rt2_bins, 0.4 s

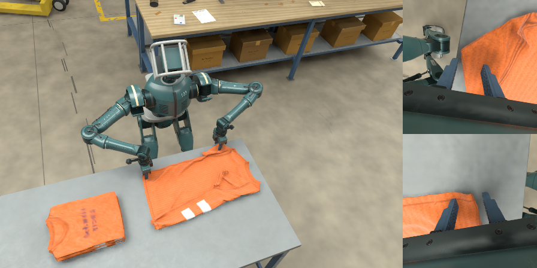R 380 -254 814, 0 0 -100, -100 1 0, 46. L 318 239 818, -1 -1 -100, 100 -1 -1, 44. Base. Camera 1394 -454 2407, -57 30 -76, 37 93 9

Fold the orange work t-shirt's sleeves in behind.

0 128 128 128 128 128 128 148 128 128 126 128 128 128 154 128 128 128
